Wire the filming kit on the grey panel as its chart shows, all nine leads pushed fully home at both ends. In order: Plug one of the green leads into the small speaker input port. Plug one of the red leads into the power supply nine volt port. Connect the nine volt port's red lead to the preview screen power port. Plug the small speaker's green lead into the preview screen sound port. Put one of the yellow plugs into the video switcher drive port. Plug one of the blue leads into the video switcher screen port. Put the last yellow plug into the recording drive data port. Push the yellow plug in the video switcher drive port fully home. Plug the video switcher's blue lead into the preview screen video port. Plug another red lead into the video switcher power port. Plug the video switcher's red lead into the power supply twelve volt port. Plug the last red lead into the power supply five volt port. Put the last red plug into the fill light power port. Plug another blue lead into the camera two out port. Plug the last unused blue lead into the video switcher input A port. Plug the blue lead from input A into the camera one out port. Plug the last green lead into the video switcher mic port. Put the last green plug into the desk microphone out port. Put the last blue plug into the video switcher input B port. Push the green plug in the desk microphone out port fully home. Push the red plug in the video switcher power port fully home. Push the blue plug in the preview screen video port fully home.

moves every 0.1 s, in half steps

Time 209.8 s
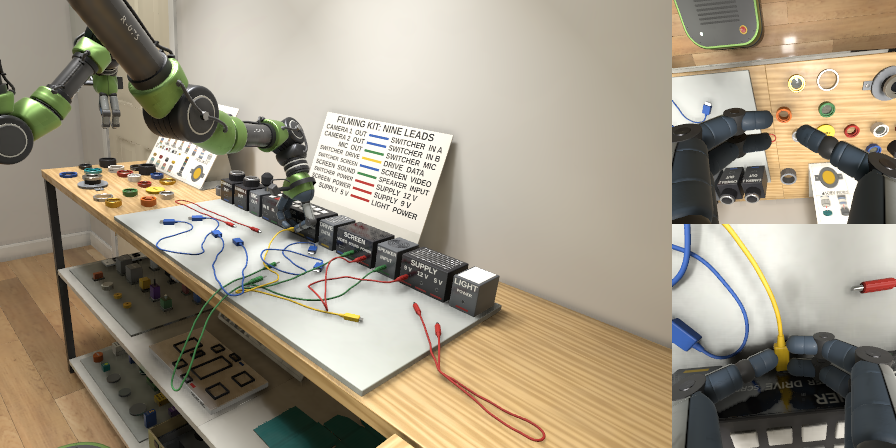C519 R480604534493600501428494570007t500486628i512511630m488509630e431528471 L351555573500600500445500583020t500519630i512482631m488482631e327551499

hold
hold
hold
R500500498506500506500
R502498498512500510500
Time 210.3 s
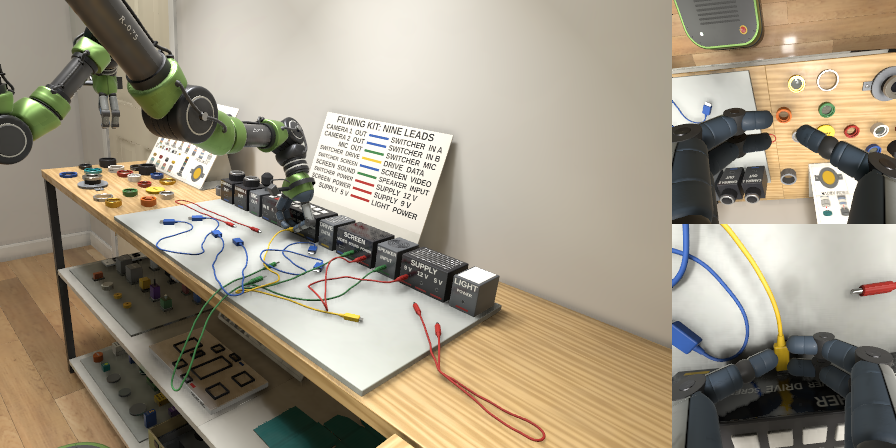C519 R479604533491600502429492570007t500486628i512511630m488509630e431528471 L351555573500600500445500583020t500519630i512482631m488482631e327551499

R504498500515500515500
R506496502514500513500
R506498502504500504500
R506498504496500496500
R508498506500500500500
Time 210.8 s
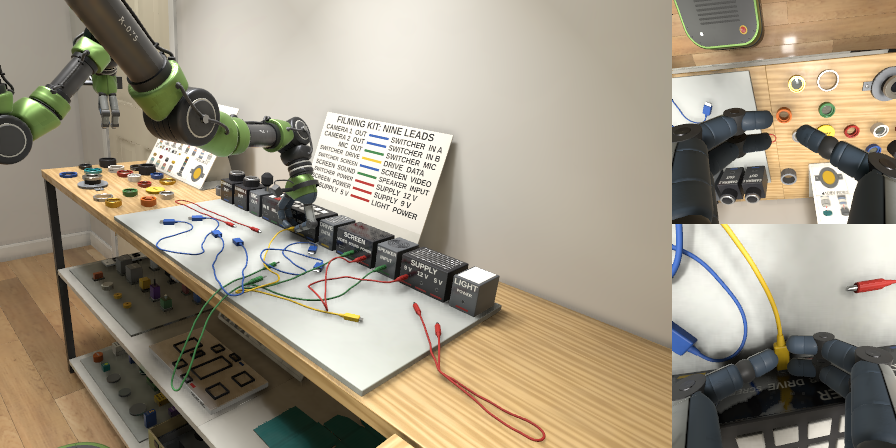C519 R480604534487599507429486569007t500486628i512511630m488510630e432529469 L351555573500600500445500583020t500519630i512482631m488482631e327551499

R508498508506500506500
R510498508506500504500
R510498508498500496500
R506498504496500494500
R500500500498500496500
